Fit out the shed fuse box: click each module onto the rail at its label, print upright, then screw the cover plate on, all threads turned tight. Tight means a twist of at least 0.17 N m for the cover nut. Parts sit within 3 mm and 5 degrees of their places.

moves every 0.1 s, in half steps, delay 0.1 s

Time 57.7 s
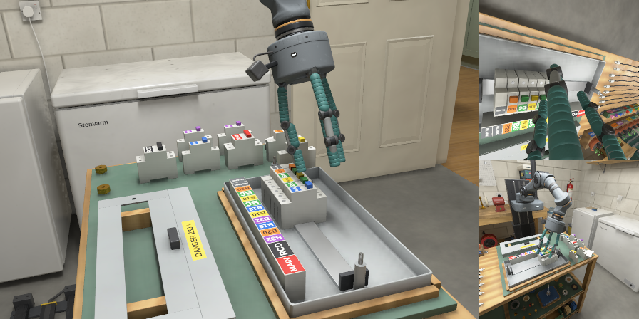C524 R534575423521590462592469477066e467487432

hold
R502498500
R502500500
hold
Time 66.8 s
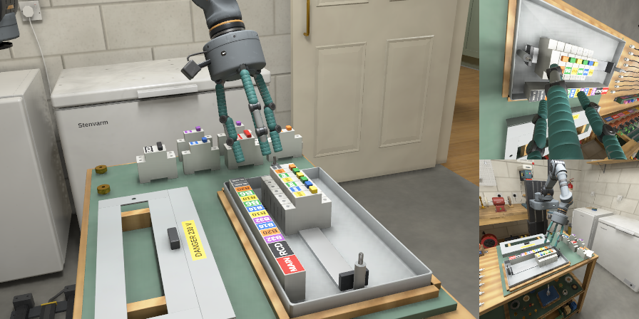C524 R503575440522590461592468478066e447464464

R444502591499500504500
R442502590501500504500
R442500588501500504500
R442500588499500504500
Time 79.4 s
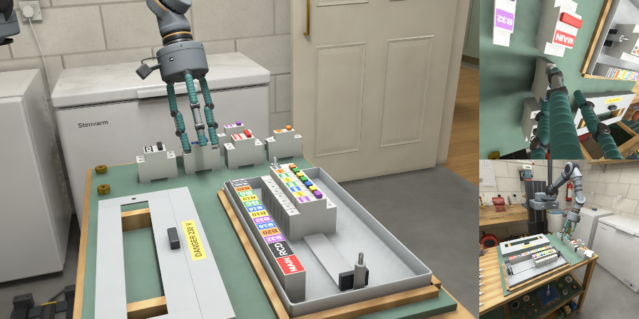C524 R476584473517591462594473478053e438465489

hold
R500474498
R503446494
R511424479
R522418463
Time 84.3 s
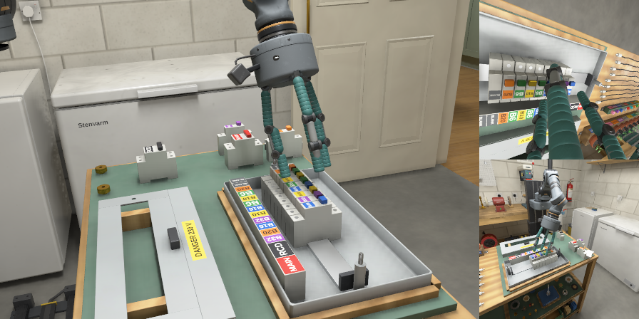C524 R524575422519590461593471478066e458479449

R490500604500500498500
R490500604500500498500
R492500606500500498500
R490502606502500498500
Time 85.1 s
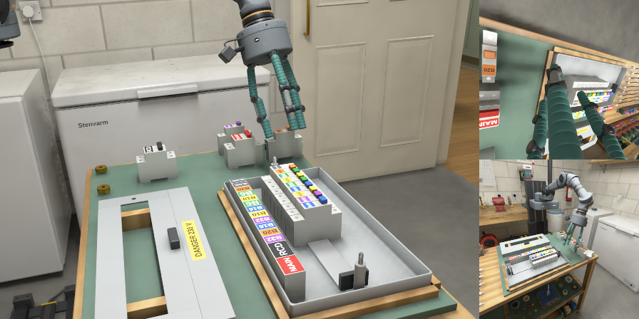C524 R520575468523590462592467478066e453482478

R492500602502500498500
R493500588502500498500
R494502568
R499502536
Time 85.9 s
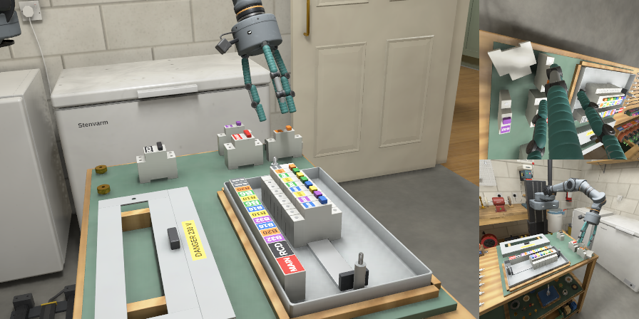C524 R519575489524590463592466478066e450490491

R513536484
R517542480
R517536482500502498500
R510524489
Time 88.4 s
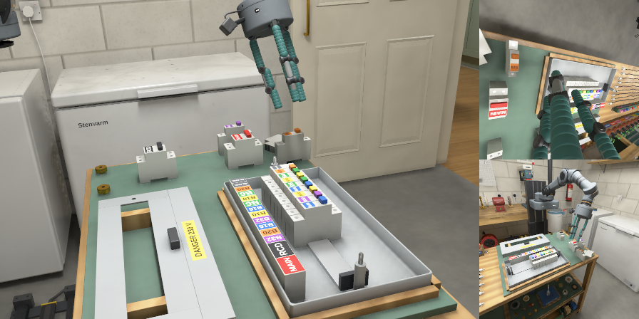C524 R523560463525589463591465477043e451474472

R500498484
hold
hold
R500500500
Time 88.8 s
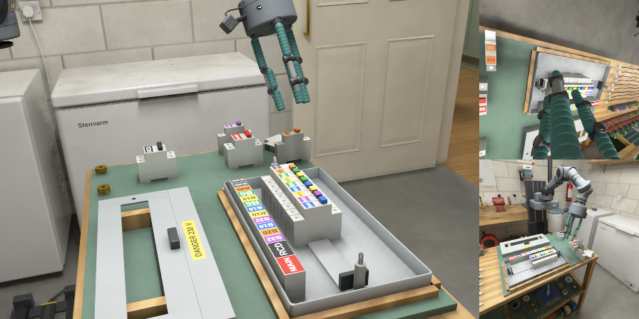C524 R524559459525589463591465477043e451473471

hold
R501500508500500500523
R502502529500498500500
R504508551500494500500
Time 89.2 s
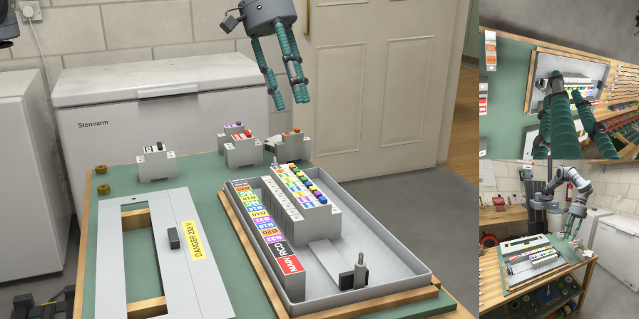C524 R524559459525589463591465477045e451474472

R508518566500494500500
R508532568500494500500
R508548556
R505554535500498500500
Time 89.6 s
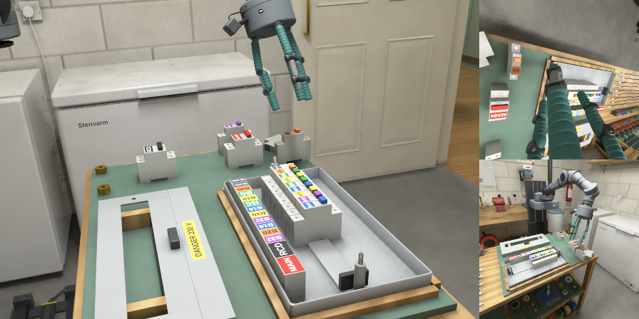C524 R525565473526589464592465481066e453483480

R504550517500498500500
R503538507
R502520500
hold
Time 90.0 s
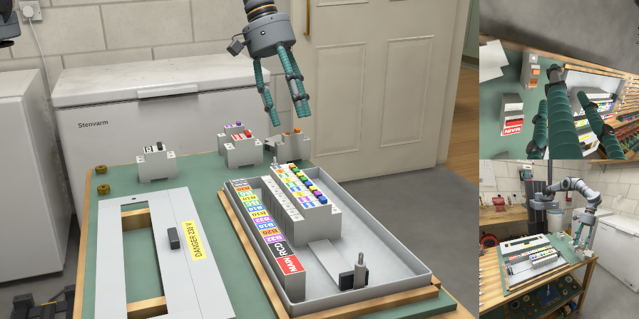C524 R525575476526589464592466482066e454489482

hold
hold
R500500500
B500503500
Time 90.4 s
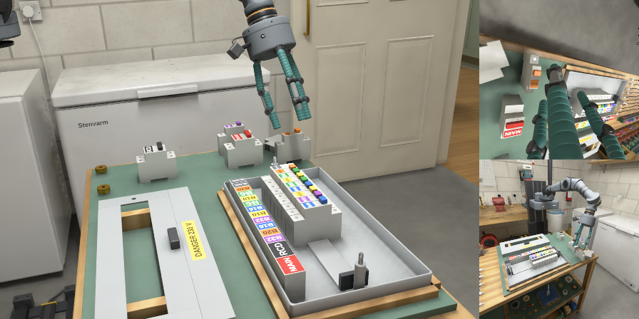C524 R526575476527589464592465482066e454489482

B500511500
B500520500
B500522501
B500513501
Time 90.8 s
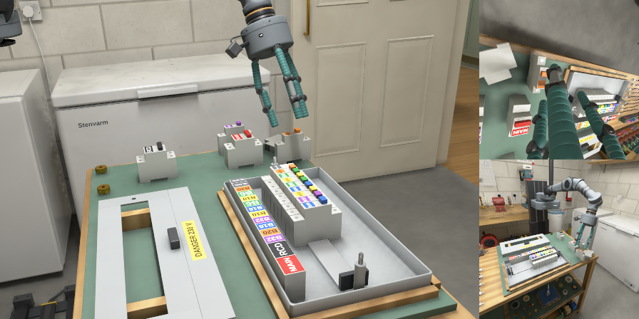C524 R524575483527589464592465482066e452489489

hold
hold
hold
hold
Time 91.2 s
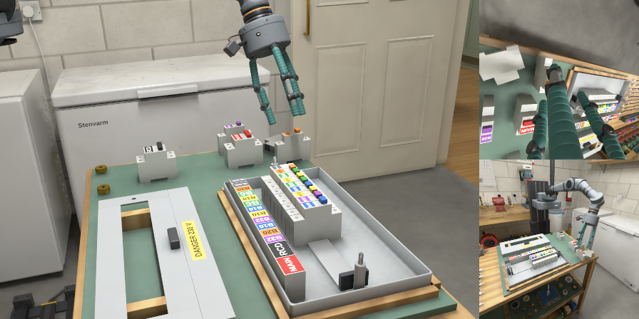C524 R524575483527590464592465482066e452489489

hold
hold
hold
hold
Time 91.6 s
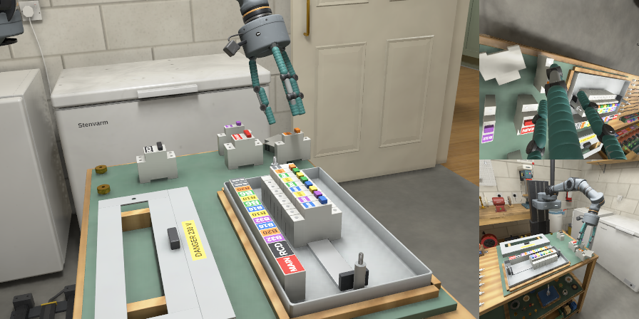C524 R524575484527589464592465482066e452489490

hold
R505518495
R510534485
R513542482
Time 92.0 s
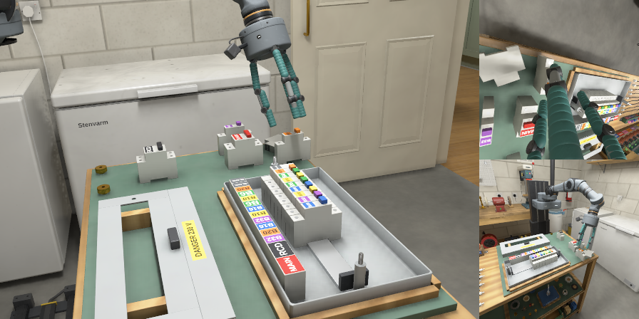C524 R524578483527589464592466482066e453492489

R512536486
R507522493
R502508498
hold
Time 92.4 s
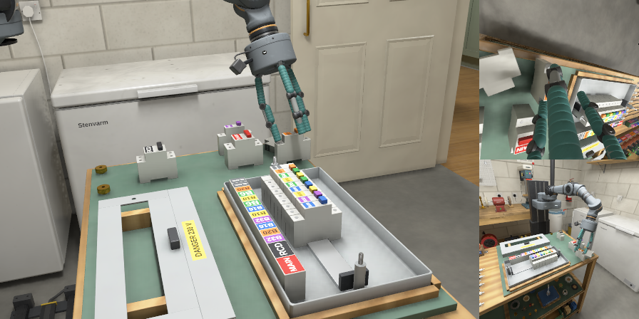C524 R526584481527589464592465482066e454497488

hold
hold
R500500500500500500477
hold
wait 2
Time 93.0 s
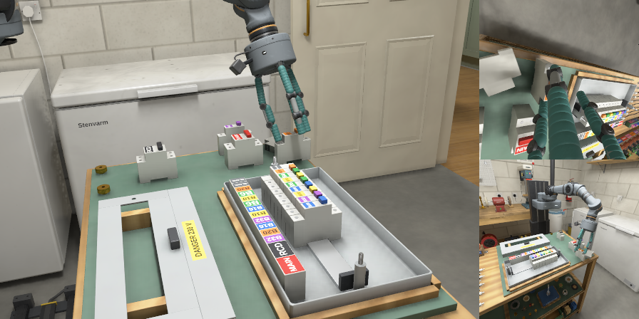C524 R526584481527590464592465482057e454496488

hold
hold
hold
hold
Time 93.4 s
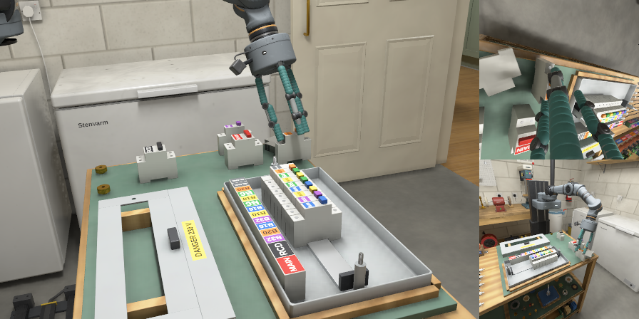C524 R526584481527589464592465482053e454496488

hold
hold
R501470496
R501440492
R498418473
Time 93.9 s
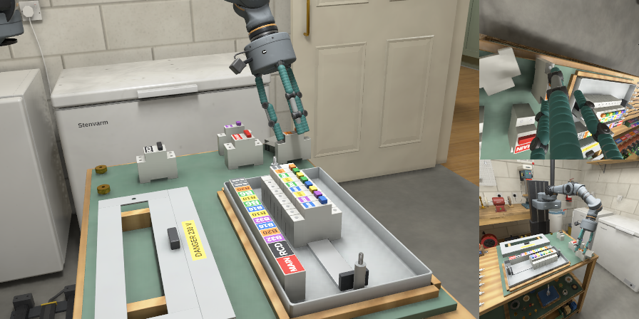C524 R527579480527589464592465482053e454492487

R498414449
R502428423500502500500
R502448407500504502500
R502466397
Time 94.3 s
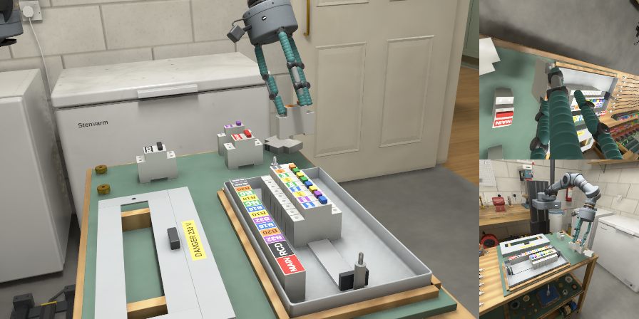C524 R526563468527589464592465482053e452478477

R502478393500502500500
R502490393500502500500
R502496393500504500500
R503498391
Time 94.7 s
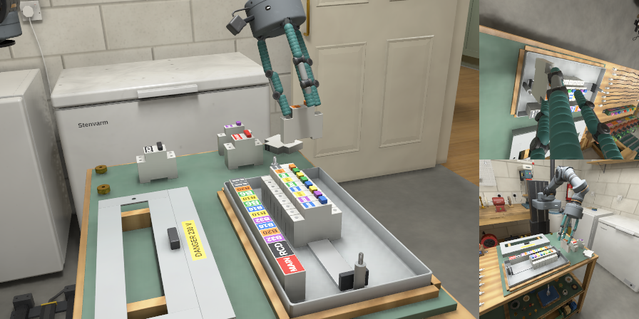C524 R527559445526590464592466480053e452473463

R503498391500502500500
R503498389500502500500
R503498389
R503500391500504500500
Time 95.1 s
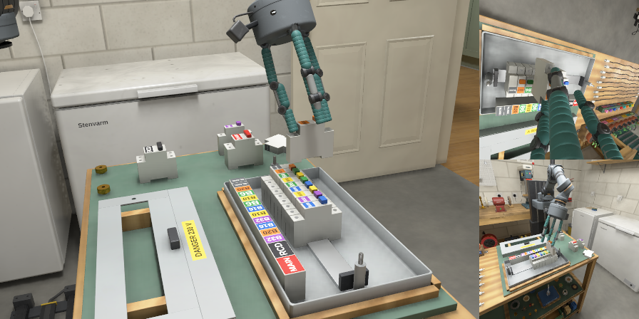C524 R527559420525590463591466478053e453473448

R504502395
R503512401498502498500
R503526412
R503544442
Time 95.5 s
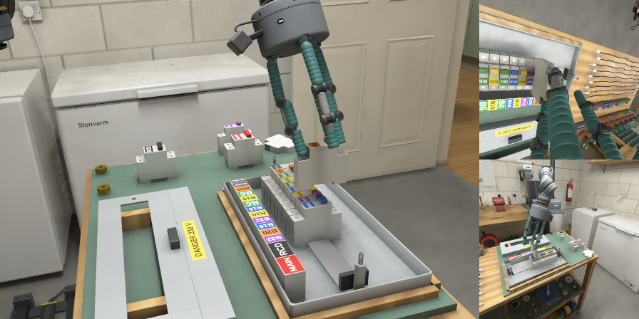C524 R528561398524590463591466476053e454478434

R502562474500500500500
R503566494
R502558500
R500534502
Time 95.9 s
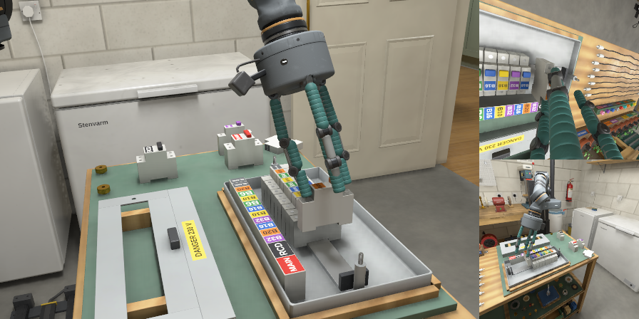C524 R528574392524590463591466476053e457486432

hold
hold
hold
hold
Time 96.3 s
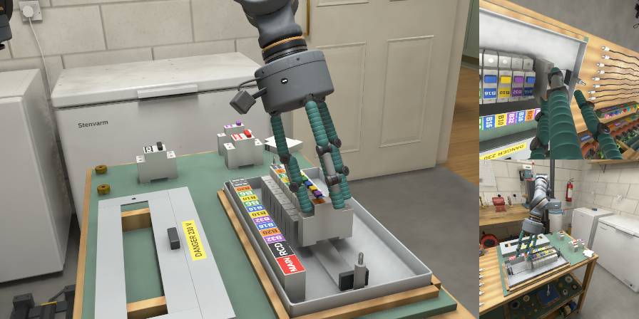C524 R528577392524590463591465476053e457487432

hold
R495512507500502500500
R492522515
R494526513500502500500
R497522508
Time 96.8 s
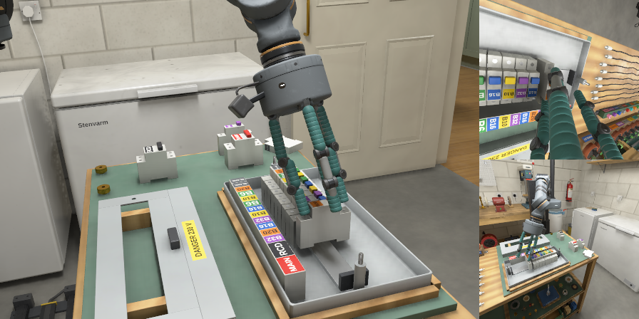C524 R527580394524589462591465476053e457488433

R500522502
R500522500
R500528500
R500534500
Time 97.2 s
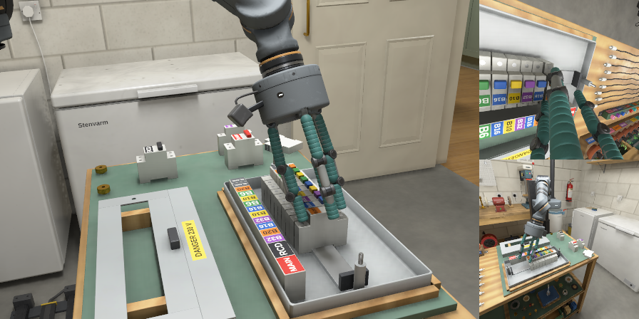C524 R527582394525589462590465475053e458489433

R500536500
hold
hold
R500518498500502502512
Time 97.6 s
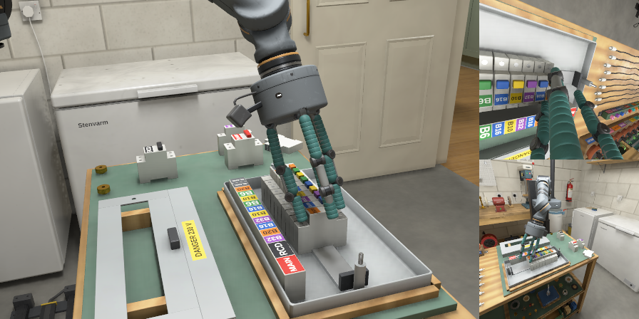C524 R527582395525589462590465476053e458490433

R500500502500502500500
R498478510
R492458523
R480462554498500502500
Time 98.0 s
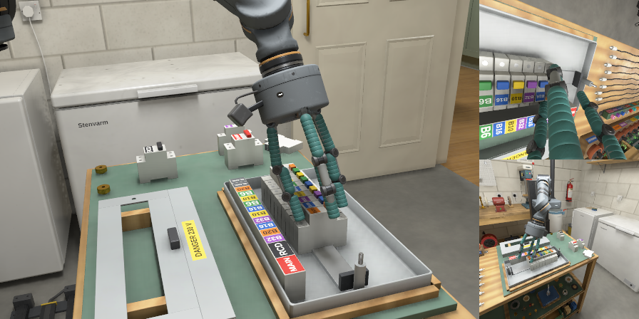C524 R527580396524589462590465475066e457484435

R473478583497498504500
R471492599499498506500
R469498598499500506500
R467500598499500506500
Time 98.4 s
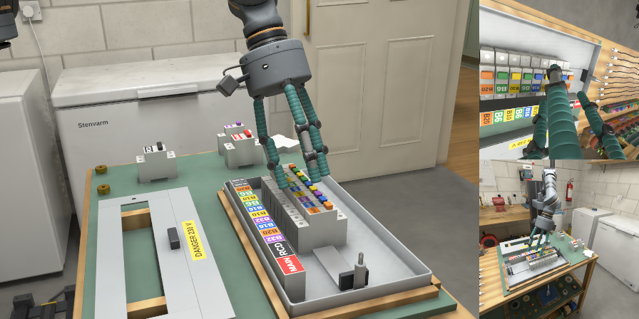C524 R521575414523589462591467477066e454476449

R466502600499500506500
R466502600499500506500
R468500600
R469502598499500506500
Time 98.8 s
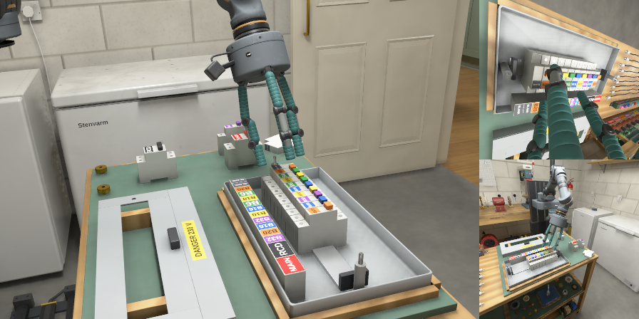C524 R514575436520590461592469477066e451472464

R467502598499500506500
R468500600499500506500
R468500600499500506500
R468502600
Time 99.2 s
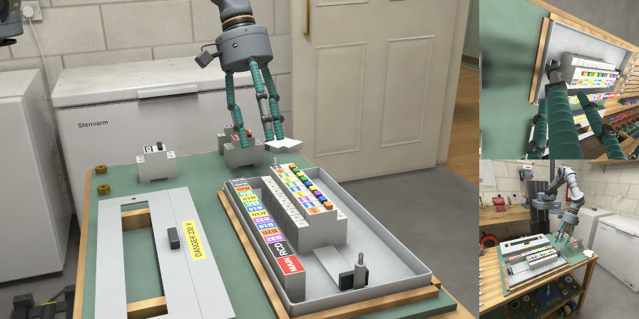C524 R507575458517590460594473478066e448472479

R469502598499500504500
R469500598499500506500
R467500598501500506500
R469500598501498506500
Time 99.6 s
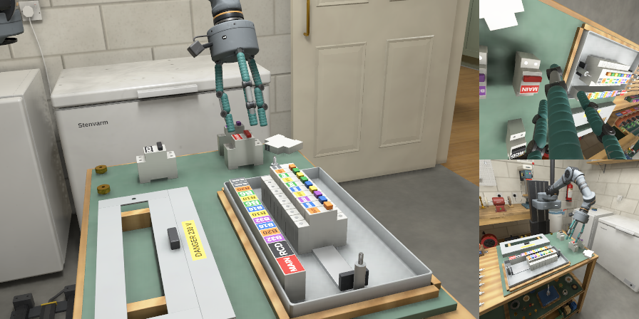C524 R500575479514590459594476478066e445474492

R469500596
R473502583499500504500
R480502564
R491500533500500502500
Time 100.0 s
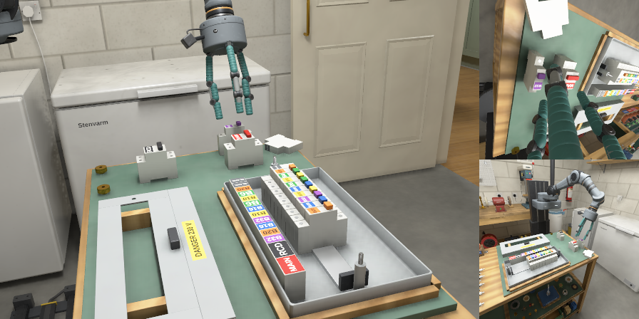C524 R494575499511591459595478478066e441479504

hold
R500500498
hold
R500504498
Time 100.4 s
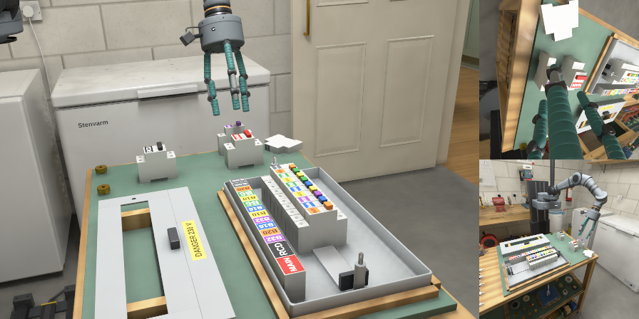C524 R493575501511591459595479478066e441479505

R503518490
R507534481
R508542477
R507538481
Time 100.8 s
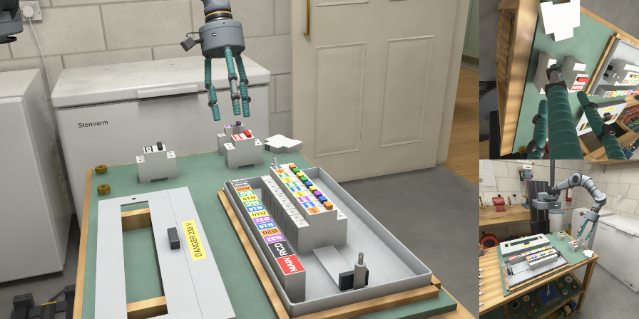C524 R494580499511591459595479478066e443482503

R503524490
hold
R498502500
hold
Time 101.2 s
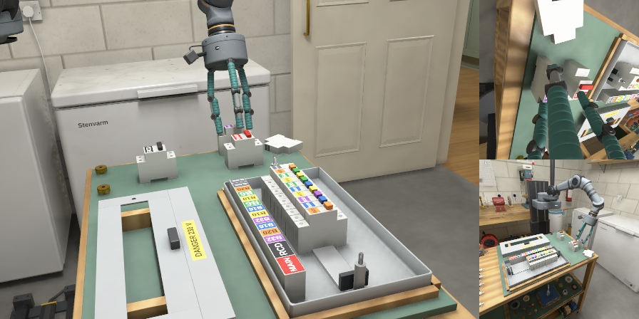C524 R495585497511591459595479478066e444484503

R500500500
R502500500500498500477
hold
hold
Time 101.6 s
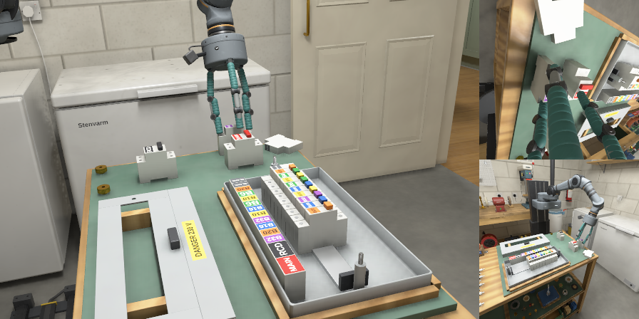C524 R495585497511591459596479479062e444484503

hold
hold
hold
hold
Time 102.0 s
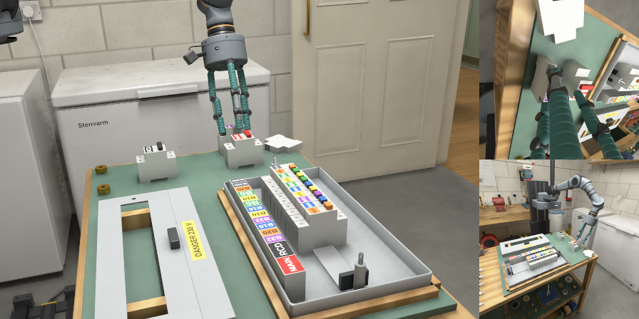C524 R495585497511591459596479479053e444484503

hold
hold
hold
R500472498
R501442492
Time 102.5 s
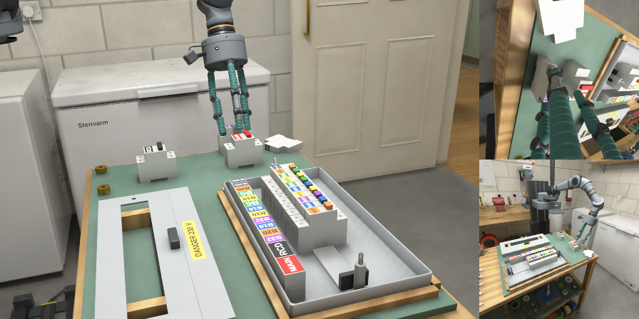C524 R494584497511591459596479479052e444482502

R506422475
R513418453500502500500
R522432433
R527450415
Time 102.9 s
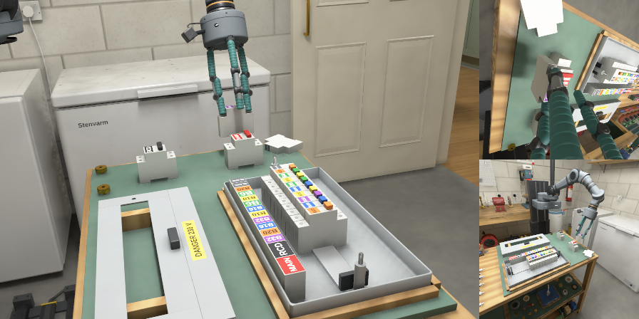C524 R497568490512591460595478479052e442471494

R531468406
R533480404
R533492404
R535496404
